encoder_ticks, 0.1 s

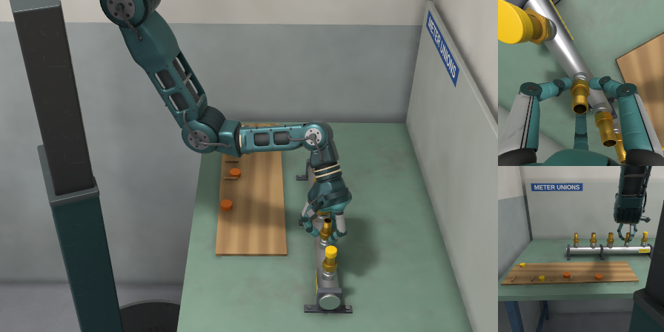R joints 35 19 84 -30 -76 -131, 421 -305 929, 0 0 -100, -11 99 0, 32, tips 0 -25 151, 20 12 152, -21 12 152. Torso joints 811. Base. Camera -158 -1288 1960, 29 75 -60, 93 -36 0
2449,2269,2999,1711,1181,552,32,0,-25,151,20,12,152,-21,12,152,811,0,0,2048

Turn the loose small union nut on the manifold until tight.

2490,2236,3049,1887,1283,246,33,0,-28,152,18,11,153,-22,13,153,811,0,0,2048
